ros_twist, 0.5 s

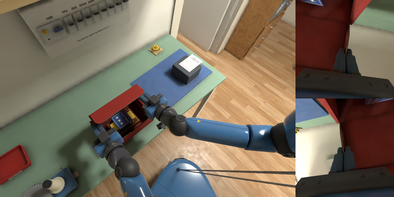R 493 -169 162, 94 -21 -28, 22 98 1, 7. L 542 50 163, 94 -21 -28, 22 98 0, 7. Base. Camera 250 114 770, 30 -41 -86, -80 -60 1

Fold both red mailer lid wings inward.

right_twist: {linear: {x: -0.045, y: 0.012, z: -0.063}, angular: {x: -0.03, y: -0.21, z: -0.05}}
right_gripper: {position: 0.004}
left_twist: {linear: {x: -0.047, y: 0.009, z: -0.061}, angular: {x: -0.06, y: -0.20, z: 0.05}}
left_gripper: {position: 0.004}
cmd_vel: {linear: {x: 0.000, y: 0.000}, angular: {z: 0.000}}
